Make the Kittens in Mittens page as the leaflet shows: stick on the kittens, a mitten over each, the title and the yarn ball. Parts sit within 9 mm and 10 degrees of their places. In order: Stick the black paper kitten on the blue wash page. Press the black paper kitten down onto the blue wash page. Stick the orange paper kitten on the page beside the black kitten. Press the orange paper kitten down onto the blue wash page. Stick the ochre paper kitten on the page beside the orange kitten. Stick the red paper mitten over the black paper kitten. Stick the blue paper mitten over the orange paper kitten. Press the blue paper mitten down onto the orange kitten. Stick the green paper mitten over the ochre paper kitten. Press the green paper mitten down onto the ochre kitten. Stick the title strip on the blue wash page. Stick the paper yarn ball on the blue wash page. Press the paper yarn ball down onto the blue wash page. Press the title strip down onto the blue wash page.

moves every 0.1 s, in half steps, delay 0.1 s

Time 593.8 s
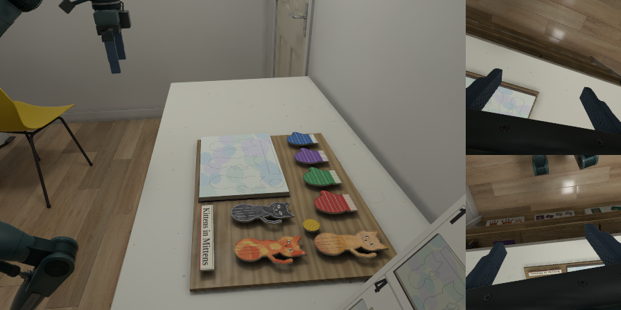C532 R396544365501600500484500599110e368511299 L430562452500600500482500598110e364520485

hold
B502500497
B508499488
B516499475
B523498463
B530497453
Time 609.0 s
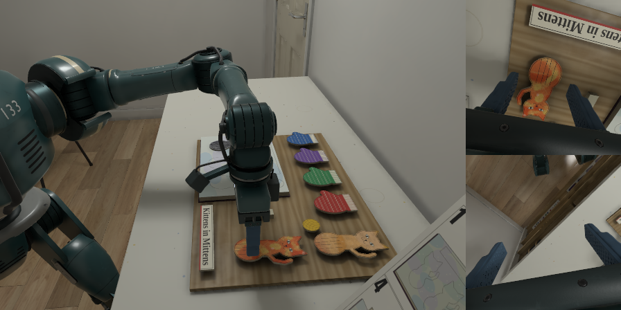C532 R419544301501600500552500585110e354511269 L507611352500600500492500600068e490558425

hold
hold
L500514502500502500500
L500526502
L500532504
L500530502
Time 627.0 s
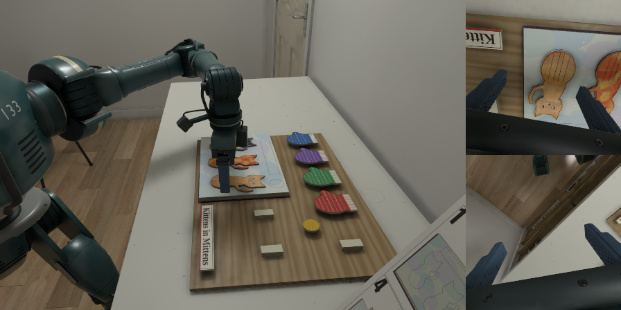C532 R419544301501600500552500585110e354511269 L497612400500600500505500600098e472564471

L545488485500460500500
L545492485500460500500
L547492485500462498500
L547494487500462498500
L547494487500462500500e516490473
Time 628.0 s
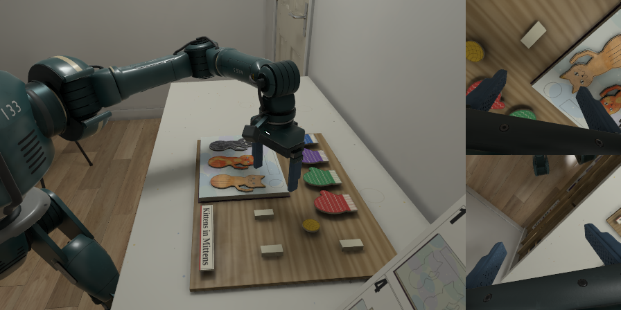C532 R419544301501600500552500585110e354511269 L523608392500600500437500578098e482559455

L547500485500462500500
L547500485500464498500
L545502485500462498500
L545502485500462500500
L547504485498462500500
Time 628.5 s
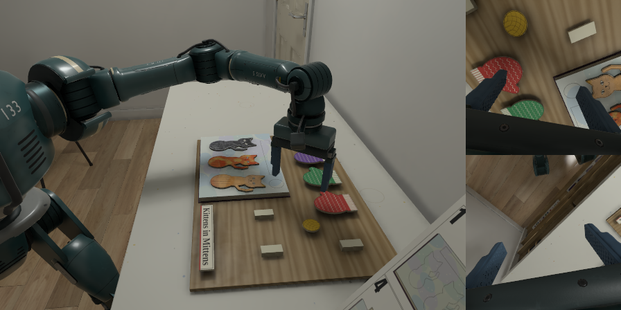C532 R419544301501600500552500585110e354511269 L536608388500600501414499550098e486559445

L547504485500462498500
L547504485500462498500
L545506485500462500500
L541508487500462500500
L535508488500464498500
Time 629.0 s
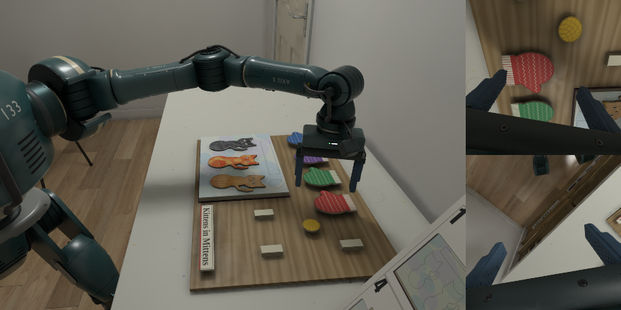C532 R419544301501600500552500585110e354511269 L548609385499600500401499516098e489559432

L526506492500468498500
L516504495500474500500
L508502497500486500500
hold
hold
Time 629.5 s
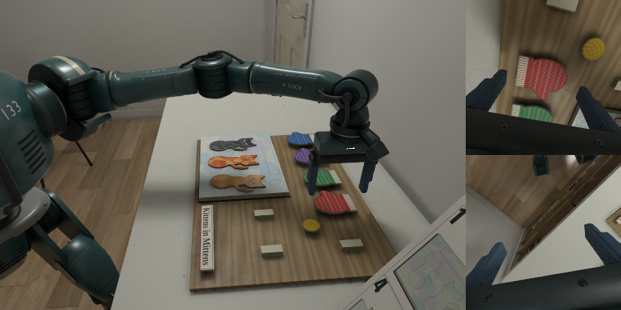C532 R419544301501600500552500585110e354511269 L553611383500600500400500494098e490560423

hold
hold
L500514504
L500528506
L500534506
L500530504
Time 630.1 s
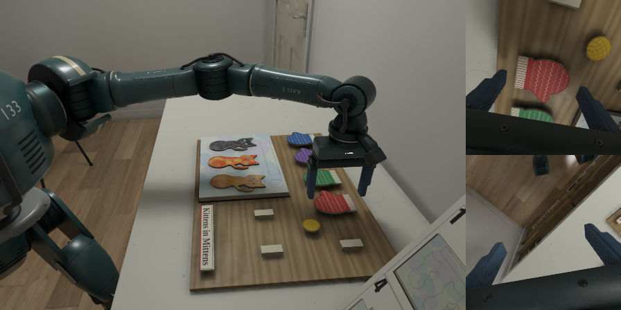C532 R419544301501600500552500585110e354511269 L553615384500600500400500494098e490561424

L500524502
L500520500
L500514500
L500508500
hold
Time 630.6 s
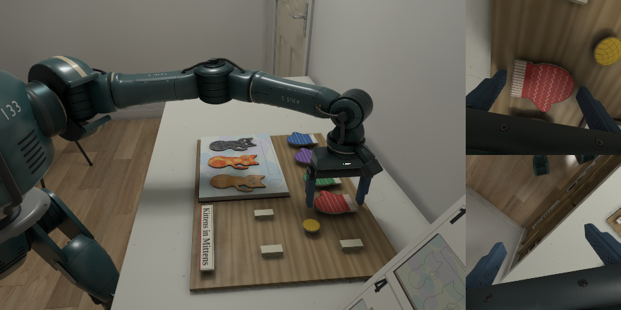C532 R419544301501600500552500585110e354511269 L553620384500600500400500494098e491564425

hold
L500500500500500500478
hold
hold
hold
hold
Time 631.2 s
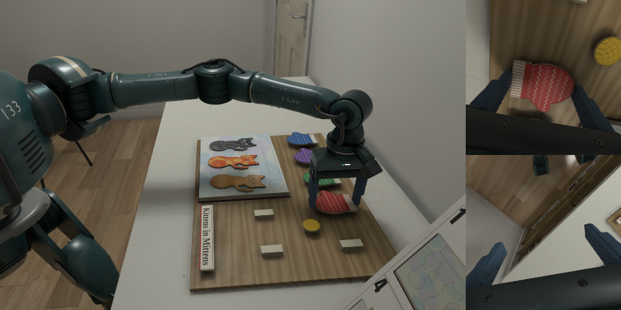C532 R419544301501600500552500585110e354511269 L553620384500600500400500494084e491564425

hold
L500500500500500500492
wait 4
L500488500
L496474502
L479464519500498498500
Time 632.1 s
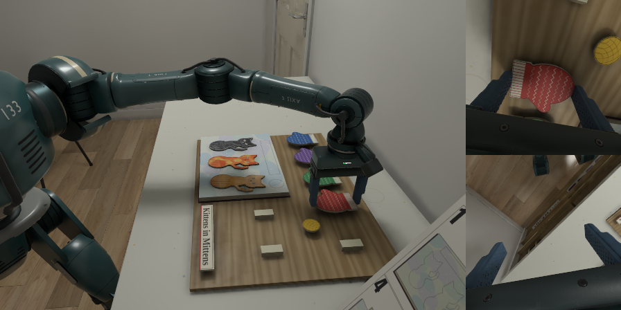C532 R419544301501600500552500585110e354511269 L553619384500600500400500494083e491564425

L461462543
L442468564500496500500e477478604
L431476573
L423484577500496502500
L423488579500496502500
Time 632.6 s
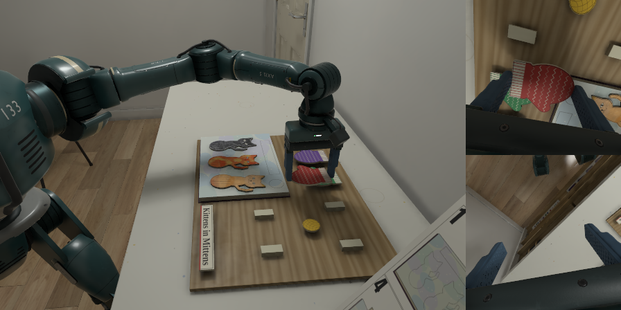C532 R419544301501600500552500585110e354511269 L539610398501600500400501492083e486559446

L423492581500496502500
L421496581
L421498581500496502500
L423500581
L423504579502496502500
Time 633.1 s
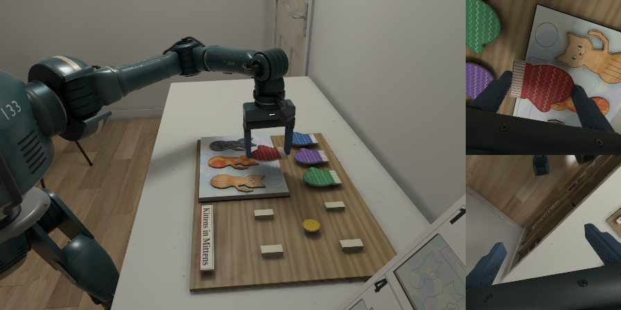C532 R419544301501600500552500585110e354511269 L518609419501600500401501488083e470563472

L423506579502496502500
L423510581500496502500
L423512579500496502500e407536550
L430516571
L444516558500496502500
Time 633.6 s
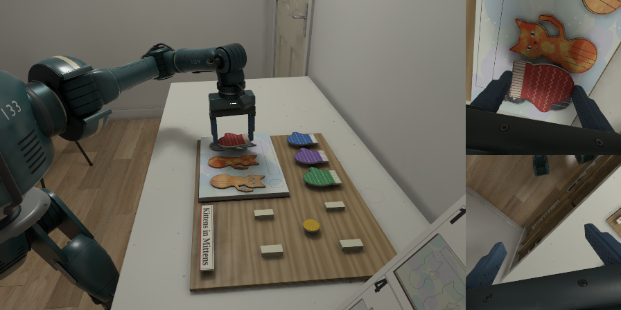C532 R419544301501600500552500585110e354511269 L497611440501600500401501485083e447571490

L459514543
L474512526
L489506513
L498502504500498500500
hold
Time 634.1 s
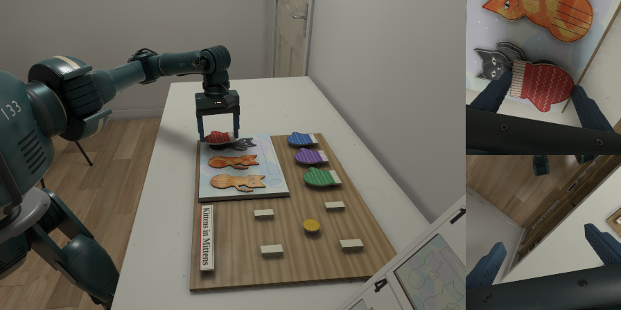C532 R419544301501600500552500585110e354511269 L489614448500600500401500483083e433576494

L500500500
hold
L500508500
L500516500500502500500
L500518500
L500516498
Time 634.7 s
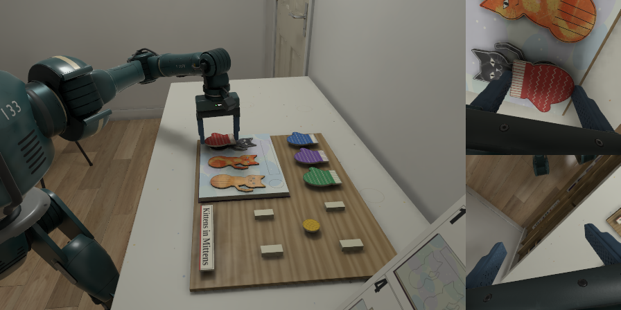C532 R419544301501600500552500585110e354511269 L489616448500600500401500483083e433576494

L500512498
L500508500
L500506500
hold
hold
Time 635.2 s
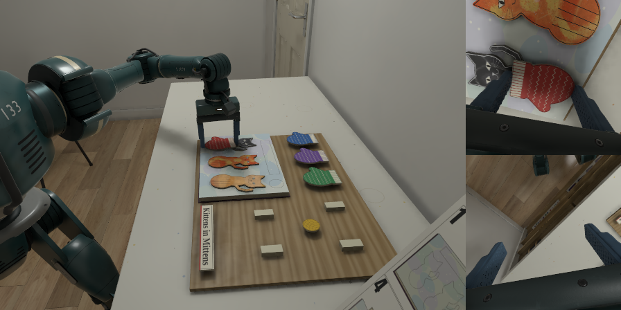C532 R419544301501600500552500585110e354511269 L489619448500600500401500483083e432575495

L500502500500500498510
L500502500500500498508
hold
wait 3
L500492500
L498484500
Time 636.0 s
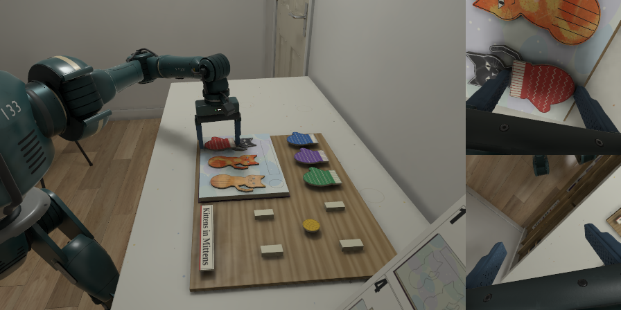C532 R419544301501600500552500585110e354511269 L489619448501600500401501483091e432576495

L492486499
L482494497e492508501
L480500497e490508501
L482504497e492506499
L490506499
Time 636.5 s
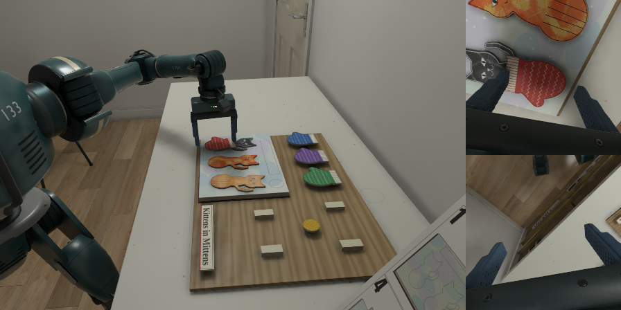C532 R419544301501600500552500585110e354511270 L486616447501600500401501483091e430577495

L496508500
L500508500
L500506500
L500504500
hold
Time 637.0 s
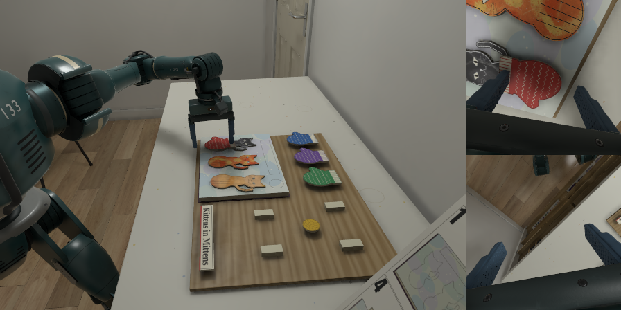C532 R419544301501600500552500585110e354511269 L485618447501600500401501483091e429577495

L500504500500500502500
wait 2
L500492500
L504480500500500502507
L526466502500502500500
L550458505500504500500
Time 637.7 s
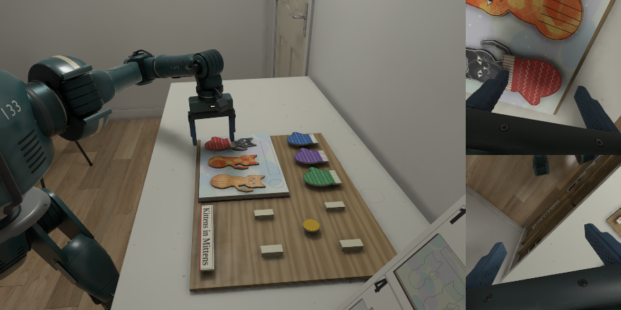C532 R419544301501600500552500585110e354511269 L486615447500600500401500483097e430577495

L577464507500504500500
L595474508500504502500
L603484509500504500500
L605490509500504498500
L607494509500504498500
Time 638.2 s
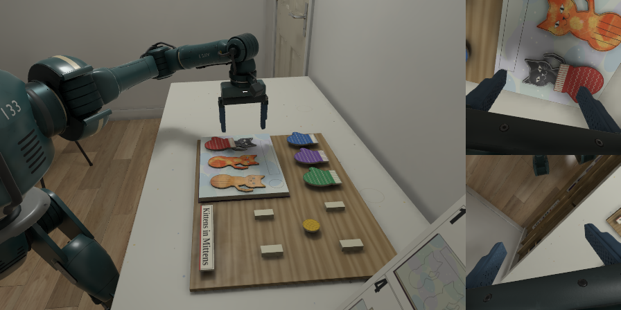C532 R419544301501600500552500585110e354511269 L509607450500600500401500487098e446571490

L607498509500506500500
L607504509
L605510511502504498500
L595514510502506498500
L579516507500506498500
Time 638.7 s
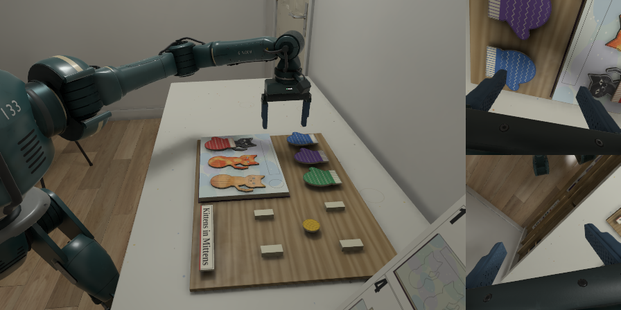C532 R419544301501600500552500585110e354511269 L537608453499600500400499491098e465565477

L557514506500504498500
L534512506
L518506503502502498500
L506502502
hold
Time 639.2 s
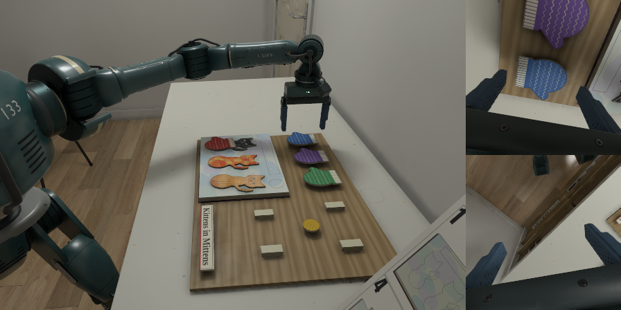C532 R419544301501600500552500585110e354511269 L548611454500600500400500494098e475564467

hold
hold
L500514504
L500528506
L500534506
L500530504
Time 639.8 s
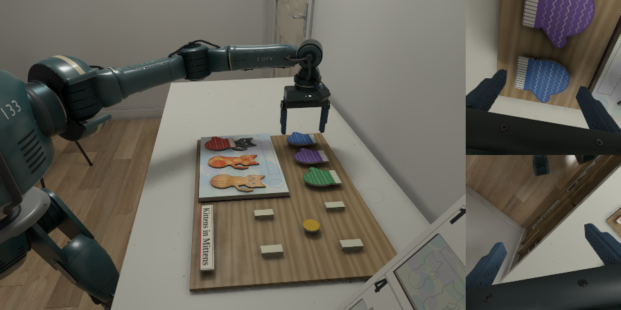C532 R419544301501600500552500585110e354511269 L548614455500600500400500494098e475565467

L500524502
L500520502
L500514500
L500508500
hold
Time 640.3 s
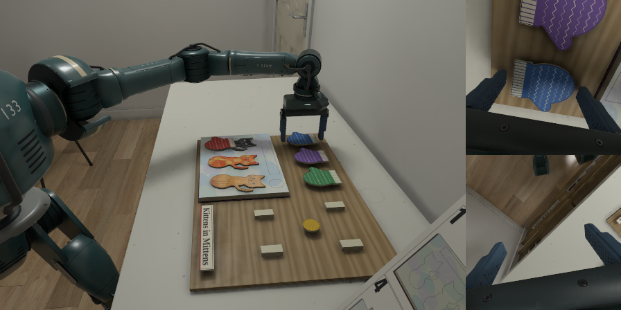C532 R419544301501600500552500585110e354511269 L548620455500600500400500495098e474566468

hold
L500500500500498500478
hold
hold
hold
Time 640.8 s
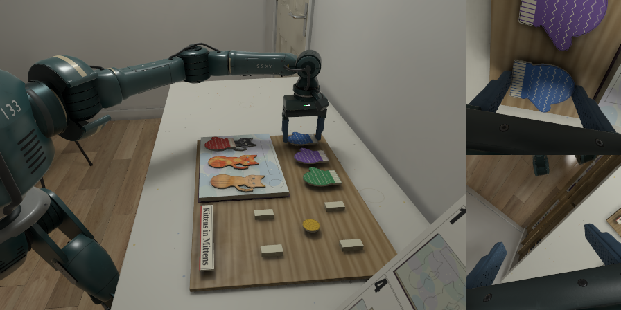C532 R419544301501600500552500585110e354511269 L548620455500600500400500494084e474566468

hold
hold
L500488500500500500492
L496474498
L475462490
L453458479
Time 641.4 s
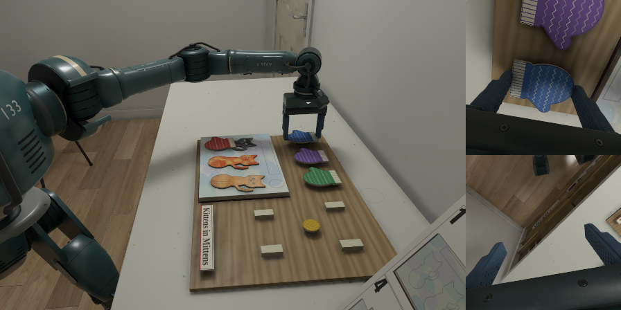C532 R419544301501600500552500585110e354511269 L548618455500600500400500494083e474566468

L428464467
L411474458
L403484454
L401492454
L401498454500498502500
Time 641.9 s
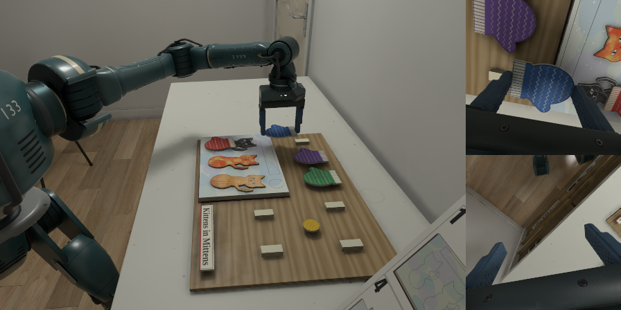C532 R419544301501600500552500585110e354511269 L531610447501600500400501494083e463566480

L401502452
L401506452
L403512454500500502500e469510518
L413516460e477512514
Re500502502 L426518465e483510509
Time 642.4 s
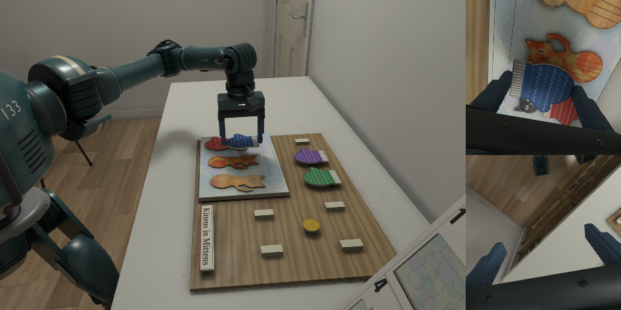C532 R419544301501600500552500585110e354511269 L502610433501600501400501493083e452568487

L448516473
L469514484
L486510493
hold
hold
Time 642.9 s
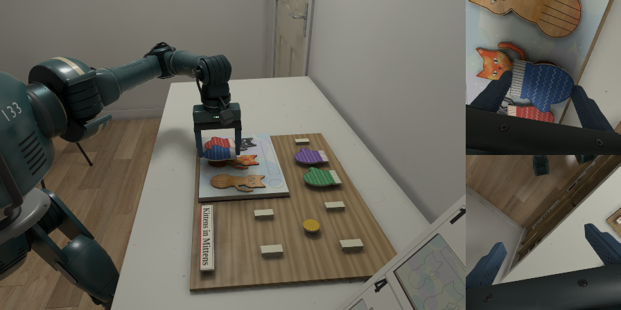C532 R419544301501600500552500585110e354511270 L490614427500600500400500493083e449570488

L500500500
hold
L498508500
L498516500
L500518500
L500516500
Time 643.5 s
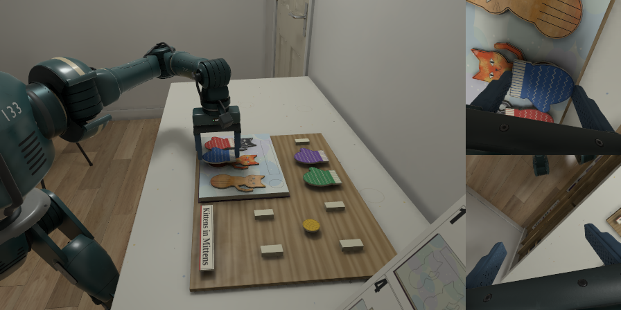C532 R419544301501600500552500585110e354511270 L490616427500600500400500493083e449570489

L500512500
L500508500
L500506500
L500504500
hold
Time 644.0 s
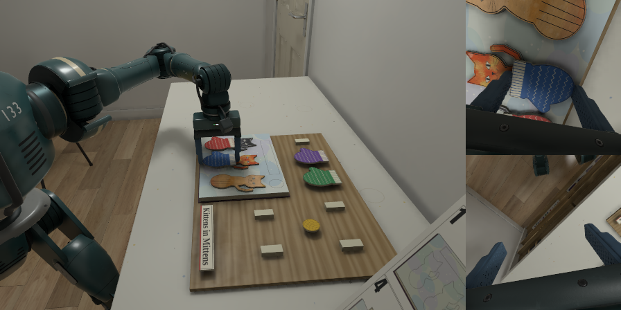C532 R419544301501600500552500585110e354511270 L490619427500600500400500493083e449570489

L500500500500500498510
L500500500500500498508
hold
hold
hold
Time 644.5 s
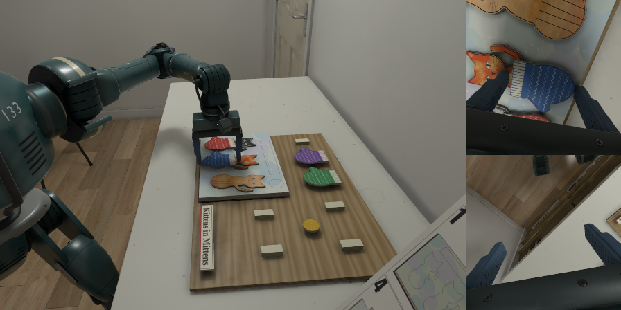C532 R419544301501600500552500585110e354511270 L490619427501600500400501493091e448570489

hold
L500492500
L498484500
L490488499
L482496499
L480500499
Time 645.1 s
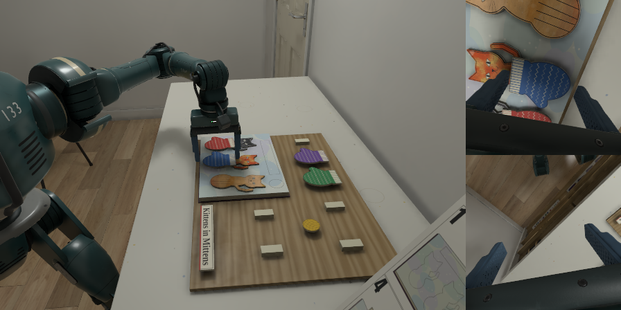C532 R419544301501600500552500585110e354511270 L488616426501600500400501493091e448570489

L484502499
L490506499
L496508500
L500508500
L500508500
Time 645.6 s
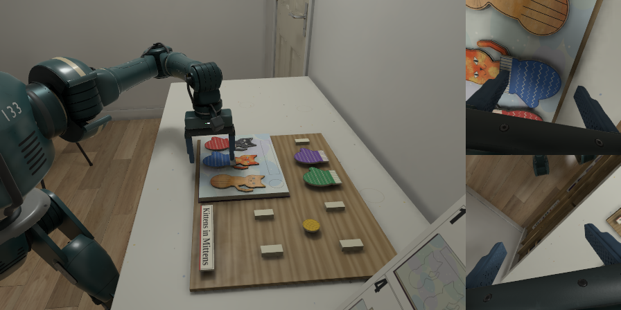C532 R419544301501600500552500585110e354511270 L485618426501600500400501493091e446570490

hold
hold
hold
L500492500
L504480500500500502507
L522468493
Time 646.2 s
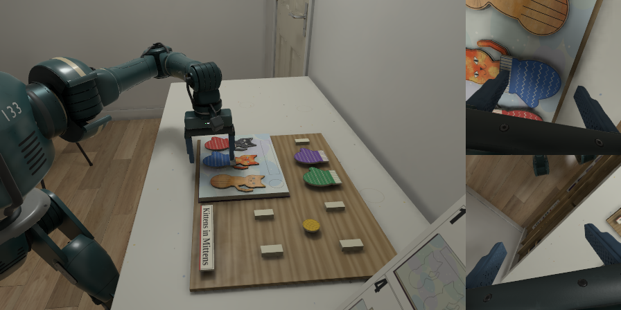C532 R419544301501600500552500585110e354511270 L485617426501600500400501493091e446570490

L543462485
L567466478
L583474475
L590482472e563480452
Re500496498 L592488470500500500500e561476450
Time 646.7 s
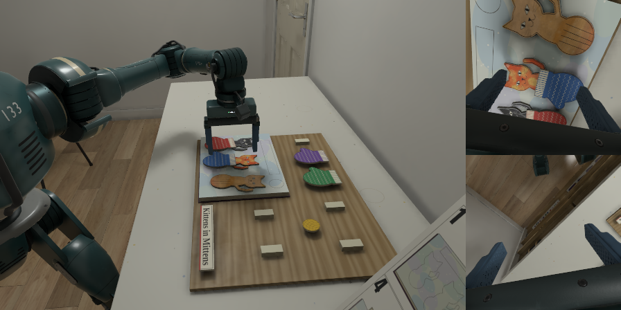C532 R419544301501600500552500585110e354511270 L501608422500600500400500493098e458568483

L594492470e557480448
L594494472e553482444
L594500472
L594502470
L594506470
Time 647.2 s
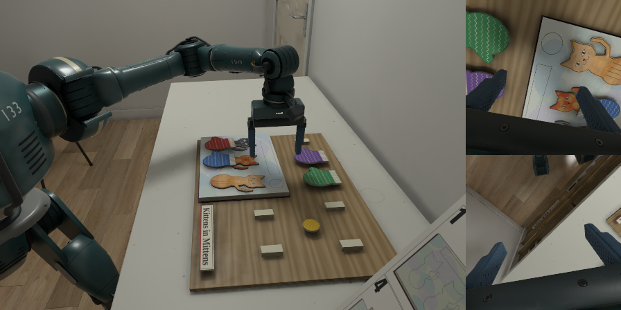C532 R419544301501600500552500585110e354511270 L527607414500600500400500493098e473562468

L592508472498500498500
L583512475
L571514479
L551514485
L531512490
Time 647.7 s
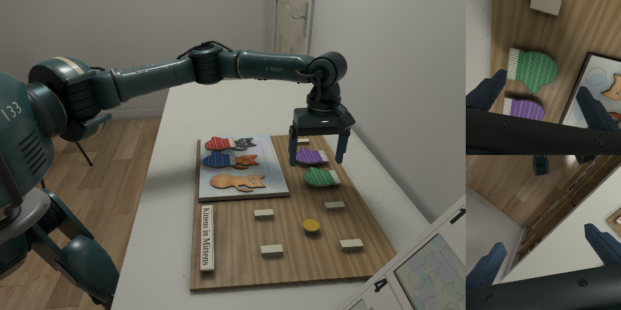C532 R419544301501600500552500585110e354511270 L549610407500600500400500493098e485561449

L516506497
hold
hold
hold
L500514504500502500500
L500528506
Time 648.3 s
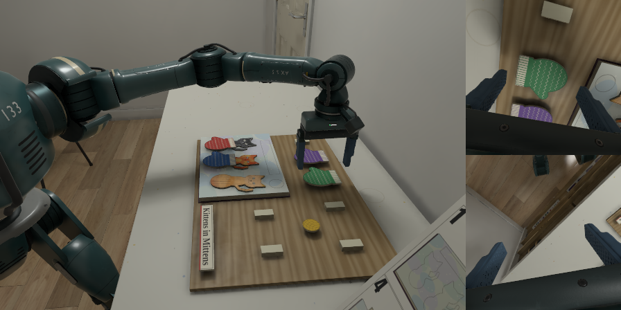C532 R419544301501600500552500585110e354511270 L551611407501600500400501493098e487561444

L500534506
L500530504
L500524502
L500520500
L500514500
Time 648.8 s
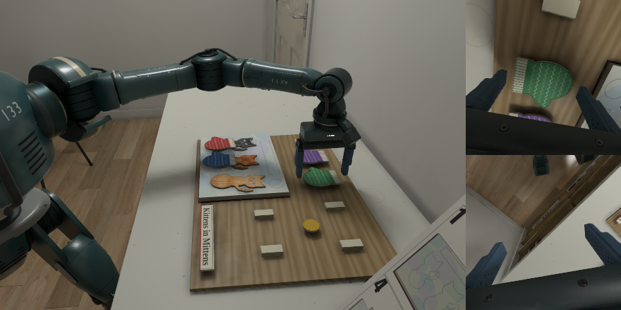C532 R419544301501600500552500585110e354511270 L551618408500600500400500494098e486564445

L500508500
L500504500
hold
hold
L500500500500502502478
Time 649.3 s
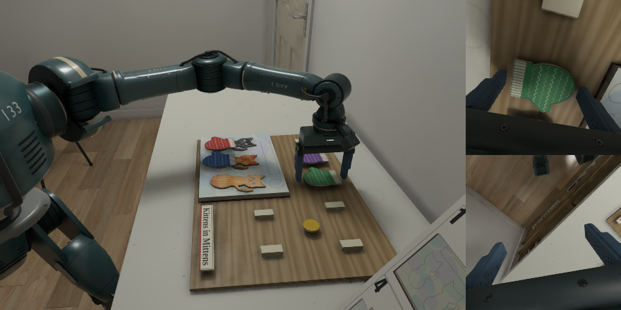C532 R419544301501600500552500585110e354511270 L551620408500600500400500493098e486565446

hold
L500500498500500500500
hold
hold
hold
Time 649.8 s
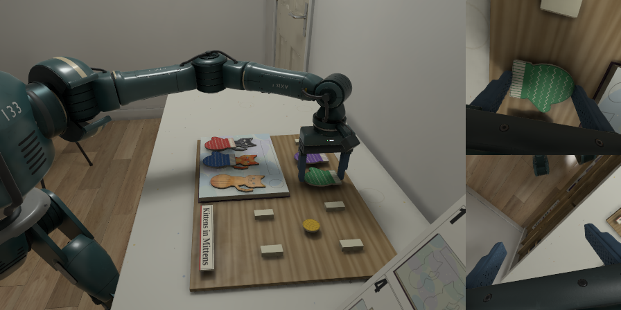C532 R419544301501600500552500585110e354511270 L551620408500600500400500494083e487565445

L500498500500500500492
hold
hold
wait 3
L500490500
L496476500
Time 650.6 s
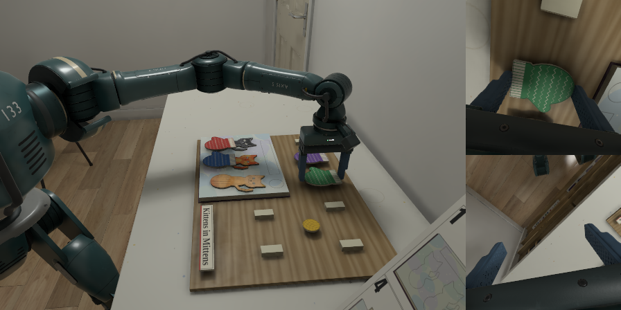C532 R419544301501600500552500585110e354511270 L551620408500600500400500494083e487565445

L478464501
L454460501500502500500
L430464499500504500500
L412472498
L404482498500504500500
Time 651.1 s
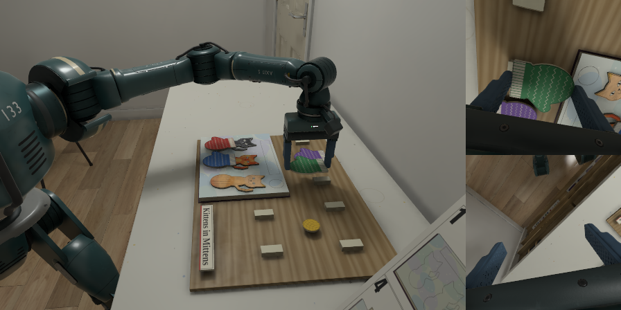C532 R419544301501600500552500585110e354511270 L540611407501600500400501496083e483562453

L400492498e466496556
L400498498500504502500
L398502499500504502500
L400506498500504502500
L402510496500504502500
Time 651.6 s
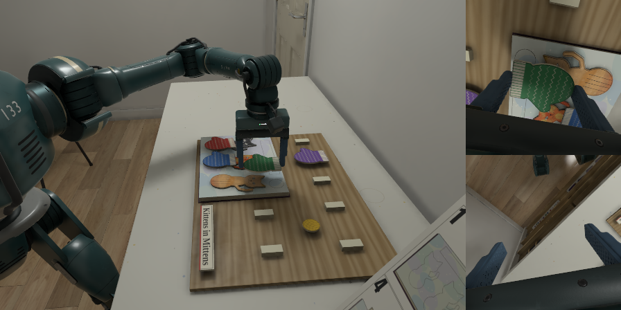C532 R419544301501600500552500585110e354511270 L513609406501600500400501499083e474563468

L412516498502504502500
L426520499500504502500
L448518497500504502500
L468514498
L484508499
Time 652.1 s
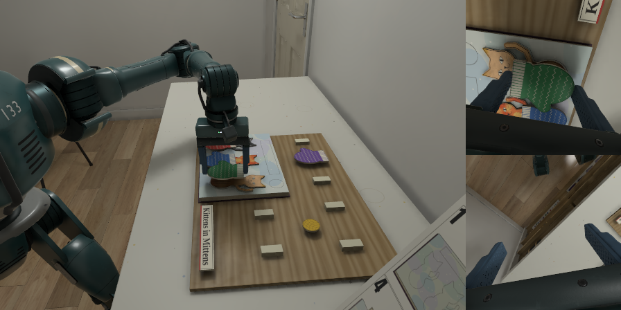C532 R419544301501600500552500585110e354511270 L494613405501600500400501503083e468565475

hold
hold
hold
L500508500
L500518498
L500520498
